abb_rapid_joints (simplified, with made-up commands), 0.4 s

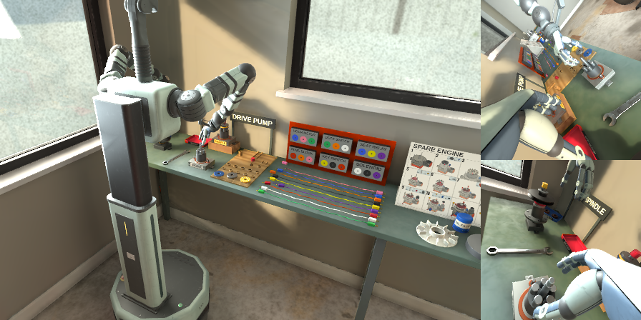R joints 114 22 25 118 -9 10 -45, 401 -32 931, -28 28 -92, 76 65 -3, 66, tips 12 0 105, 20 79 106, 5 79 106, -8 34 55. L joints 124 36 24 89 4 -44 -102, 518 207 1013, 0 0 -100, -7 100 0, 81, tips 13 10 103, 18 -89 104, 3 -89 105, -11 -90 102. Torso joints 815. Base. Camera -927 -934 1638, 79 40 -46, 46 -89 2
T_ROB_R: MoveAbsJ [113.8,22.3,25.3,118.3,-8.8,9.8,-45.2], v10, fine, tool0;
T_ROB_R: g_MoveTo 65.7;
T_ROB_R: Set_thumb [12.5,0.4,104.7];
T_ROB_R: Set_index [19.8,78.5,105.6];
T_ROB_R: Set_middle [5.1,78.9,105.7];
T_ROB_R: Set_ring [-8.0,33.7,55.2];
T_ROB_L: MoveAbsJ [123.9,35.8,23.8,88.8,3.8,-43.9,-102.3], v10, fine, tool0;
T_ROB_L: g_MoveTo 80.6;
T_ROB_L: Set_thumb [12.6,10.3,103.3];
T_ROB_L: Set_index [17.7,-89.0,104.3];
T_ROB_L: Set_middle [3.4,-89.5,105.3];
T_ROB_L: Set_ring [-10.6,-90.1,102.1];
Set_torso [815.3];
Set_base [0.0,0.0,0.0];

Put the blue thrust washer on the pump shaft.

T_ROB_R: MoveAbsJ [118.1,24.2,20.8,132.0,-2.1,31.8,-37.4], v150, fine, tool0;
T_ROB_R: g_MoveTo 65.8;
T_ROB_R: Set_thumb [11.9,-0.2,104.6];
T_ROB_R: Set_index [19.8,78.7,105.5];
T_ROB_R: Set_middle [5.0,79.1,105.7];
T_ROB_R: Set_ring [-8.0,33.8,54.7];
T_ROB_L: MoveAbsJ [123.7,35.7,23.9,88.5,3.7,-44.1,-102.3], v10, fine, tool0;
